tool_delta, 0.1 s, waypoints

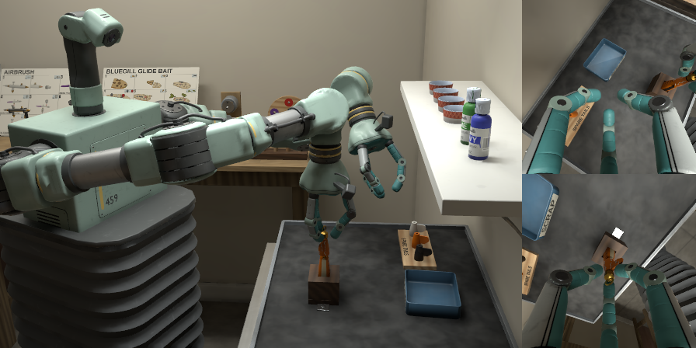R 106 522 1080, 0 100 0, -99 0 13, 20, tips 0 -19 146, 16 9 146, -16 9 147. L 243 482 1195, 23 79 -57, -65 -31 -69, 28, tips 0 22 147, 19 -11 147, -19 -11 147. Base. Camera 667, -1 35 94, 100 3 0

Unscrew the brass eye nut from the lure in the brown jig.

R499501500500500614501t500500500i500500500m500500500 L500500500501500501501t500500500i501500500m500500500 B500500500
